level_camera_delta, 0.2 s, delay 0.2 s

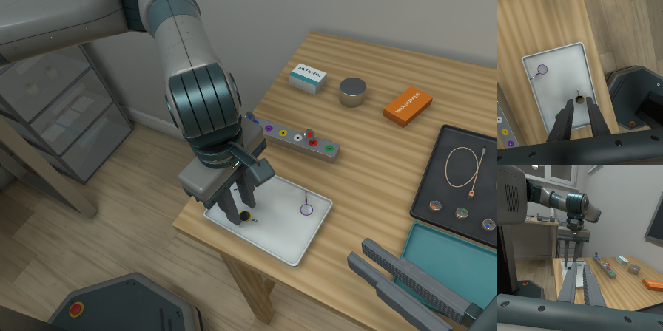R 73 422 156, -63 21 75, 77 0 64, 14. L -96 541 299, 0 100 0, -63 0 -78, 28. Camera 572, -12 81 58, 99 15 0

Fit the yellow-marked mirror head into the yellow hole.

R500500500 L500514501500500500500
